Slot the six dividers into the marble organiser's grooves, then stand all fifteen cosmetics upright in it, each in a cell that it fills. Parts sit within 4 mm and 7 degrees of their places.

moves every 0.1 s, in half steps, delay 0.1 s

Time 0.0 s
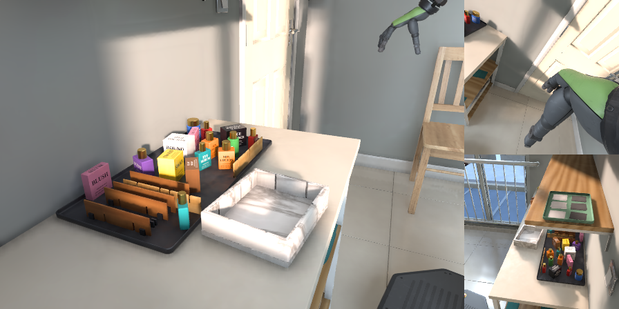C525 R644540543500600500421500562096t515488623i521606624m504606625r487607622e691428552

hold
B500500502
B500500507
B500500515
B500500523
R497500499 B500500531
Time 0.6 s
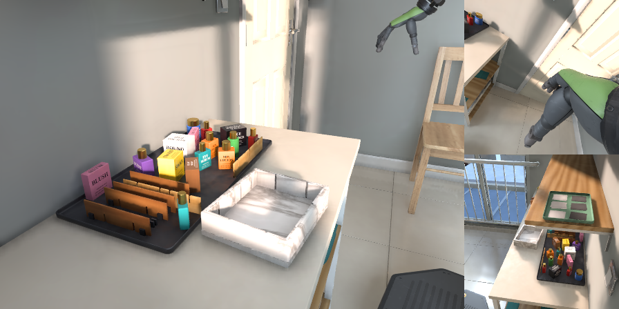C525 R640540541500600500419500559096t515488623i521606624m504606625r487607622e687428553

B500500538
B500500545
B500500551
B500500557
R497500499 B500500563
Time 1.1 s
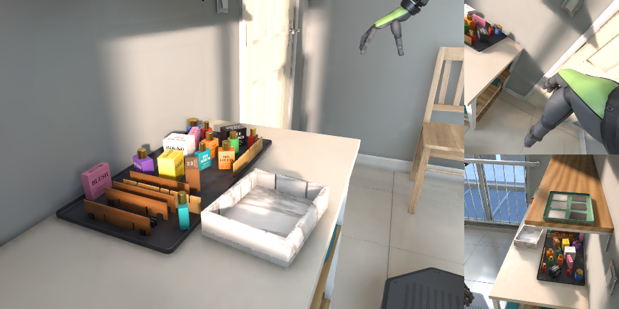C525 R622540532500600500410500545096t515488623i521606624m504606625r487607622e665428551

B500500568
B500500573
R499498498 B500500577
B500500580
B500500583
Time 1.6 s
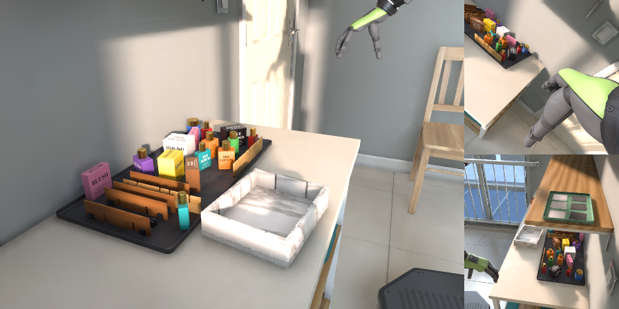C525 R596540512500600500402500519096t515488623i521606624m504606625r487607622e633428541

B500500585
B500500587
B500500588
B500500588
B500500587
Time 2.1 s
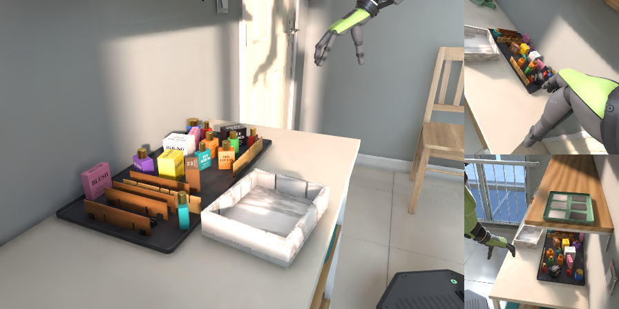C525 R575540480500600500401500488096t515488623i521606624m504606625r487607622e601428520

B500500586
B500500584
B500500581
B500500578
B500500574
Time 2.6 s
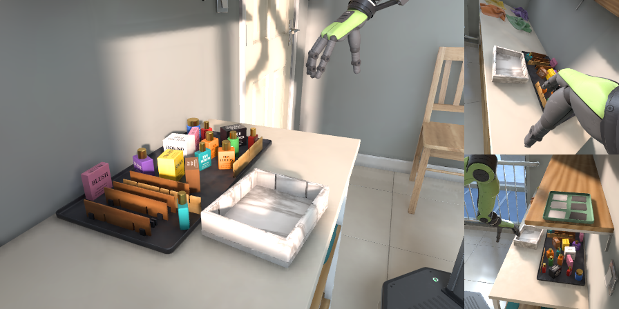C525 R565540445500600500409500459096t515488623i521606624m504606625r487607622e578428491

B500500569
B500500564
B500500559
R501500502 B500500553
B500500546
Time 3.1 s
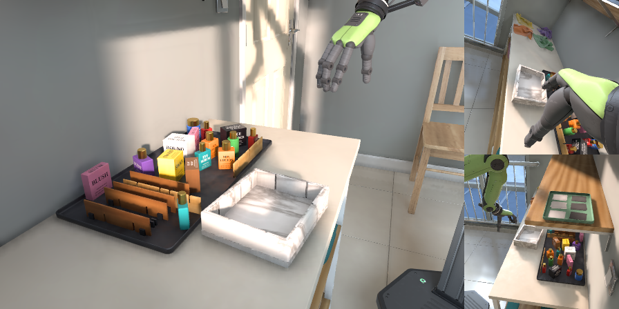C525 R564540418500600500421500439096t515488623i521606624m504606625r487607622e566428465

B500500539
B500500532
B500500525
B500500517
R501500502 B500500509
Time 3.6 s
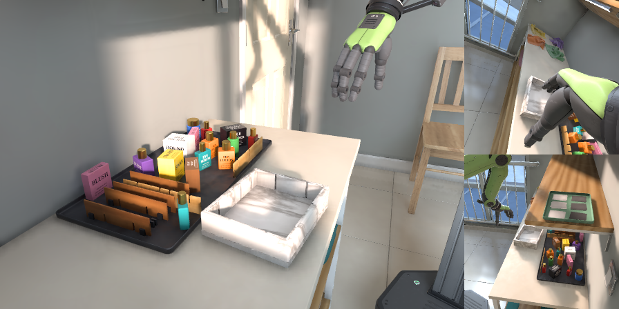C525 R566540405500600500428500431096t515488623i521606624m504606625r487607622e563428452

hold
hold
hold
hold
hold
Rr500499500
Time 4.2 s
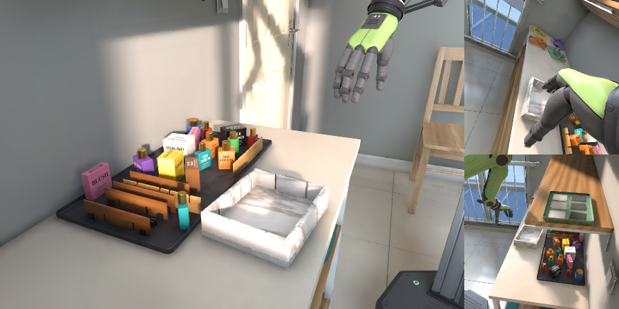C525 R566540404500600500428500430096t515488623i521606624m504606625r487607622e563428452

Ri501500500m501500500r500482501
Ri502500500r501452490
Ri502500500m502500500r502438461
Rr502457449
hold
Rr501498481
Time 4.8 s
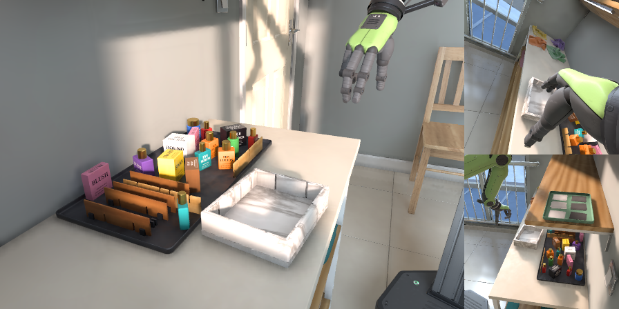C525 R566540404500600500428500430096t515488623i523606624m506606625r489541578e563428452

Rr500500492
R499500503t500503501i500494501m500497500
R493502514497504503500t500511501i500485501m500488500
R483504530493510505500t500511501i501486501m500488500
R476506545492516508500t500513500i501489500m500488500
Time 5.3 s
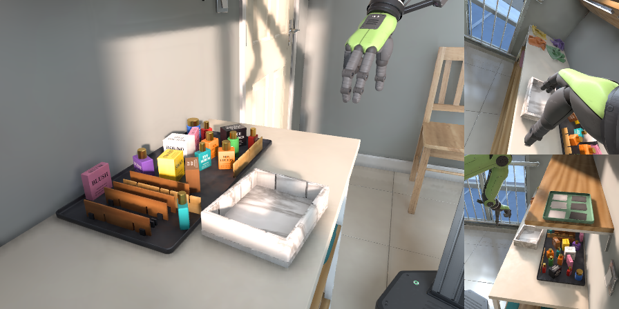C525 R565540406499600499427499432086t515495625i523594626m506599625r490541566e563431460

R474510555493520510500t500511500i500489500m500488500
R477514561493522510500t500512500i500489500m500488500
R478518558495524509500t500513500i500489500m500488500
R480522559498526510500t500511500i500488500m500488500
R480526559500526509500t500510500i500488500m500488500
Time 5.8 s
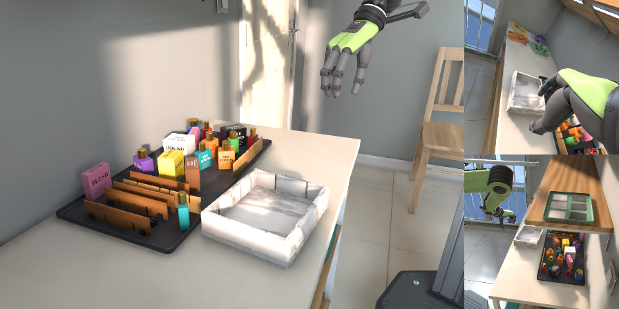C525 R558544420490599494416489447050t515514624i524577626m506580625r490541566e570452493

R480530559501528508500t500509500i500487500m500488500
R479534562503530507500t500510500i500494500m500488500
R477540561505530507500t500510500i500494500m500495500
R473546558507532506500t500509500m500495500
R467550554508534503500t501507498i499493498m500495498r500500499
